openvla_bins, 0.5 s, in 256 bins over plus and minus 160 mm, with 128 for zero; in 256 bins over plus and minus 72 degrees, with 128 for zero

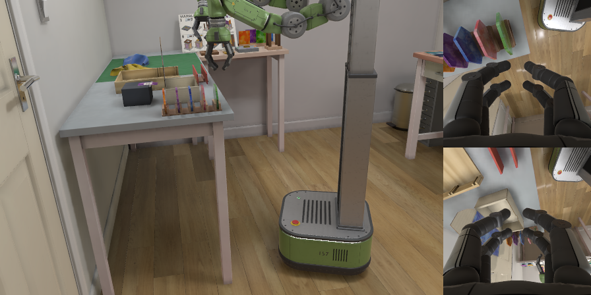R -94 -557 1953, -2 100 -2, 98 2 -18, 18, tips 18 -17 147, 18 17 147, -18 17 147, -18 -17 147. L -6 -322 1521, 5 92 38, 99 2 -17, 20, tips 18 18 146, 18 -18 147, -18 -18 147, -18 18 147. Base. Camera 1357, -6 -92 -38

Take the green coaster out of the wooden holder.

127 128 132 128 128 128 36 128 128 128 128 128 128 128 128 128 128 128 128 127 127 131 128 128 128 41 128 128 128 128 128 128 128 128 128 128 128 128 190 55 145
